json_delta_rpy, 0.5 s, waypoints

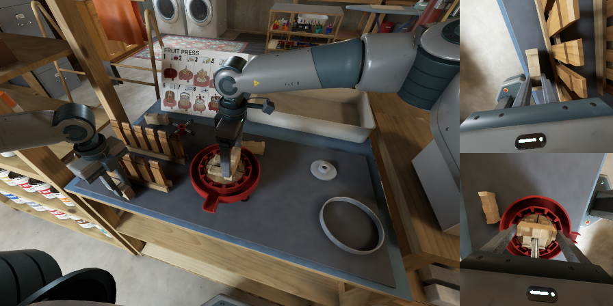R 522 134 135, 0 0 -100, -100 1 0, 108. L 368 452 58, 1 0 -100, 99 -17 1, 25. Base. Head 17 46. Camera 132 27 583, 66 20 -72, 29 -96 0

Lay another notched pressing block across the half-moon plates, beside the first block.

{"right": {"position": {"x": 44.5, "y": -17.7, "z": 43.1}, "rotation": {"roll": 0.0, "pitch": 0.0, "yaw": 2.9}}, "left": {"position": {"x": 11.9, "y": -12.1, "z": 120.3}, "rotation": {"roll": 0.2, "pitch": 0.2, "yaw": -1.2}, "grip": 0.00}, "base": {"forward": 0.0, "left": 0.1, "turn_left": 0.0}}
